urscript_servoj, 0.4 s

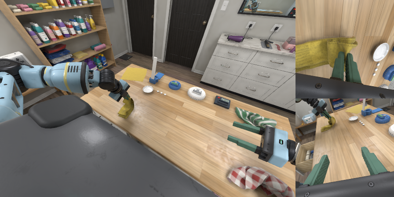R joints 37 27 -7 110 -88 79 -48, 464 -143 1017, 17 92 -34, 98 -18 -2, 68. L joints 102 80 -103 121 61 -55 -46, 451 391 920, 43 -4 -90, 89 -11 43, 5. Torso joints 472. Base. Head 32 47. Camera 137 42 1392, 58 36 -73, 53 -85 0
servoj([0.6505, 0.4780, -0.1219, 1.9140, -1.5401, 1.3871, -0.8349]) # right
rq_move(97) # right
servoj([1.7793, 1.3972, -1.8025, 2.1048, 1.0578, -0.9544, -0.8096]) # left
rq_move(242) # left
set_torso([0.472])
set_base([0.000, 0.000, 0.0000])
set_head([0.5600, 0.8189])

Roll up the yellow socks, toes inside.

servoj([1.6731, 1.4595, -1.8275, 2.2573, 0.6330, -0.9361, -0.3576]) # left
rq_move(244) # left
set_head([0.5604, 0.8206])
